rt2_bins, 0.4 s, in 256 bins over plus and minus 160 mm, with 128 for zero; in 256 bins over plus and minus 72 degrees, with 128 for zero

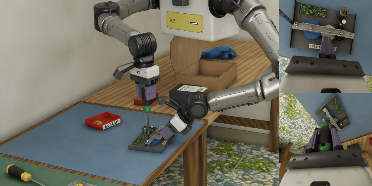R 480 197 206, -4 0 -100, -1 -100 0, 32. L 398 195 34, 34 -63 -70, -88 -47 0, 0. Base. Camera 1454 1329 707, -61 -73 -31, -76 65 -5

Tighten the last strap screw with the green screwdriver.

0 128 127 126 128 128 188 255 128 128 128 128 128 128 254 128 128 128
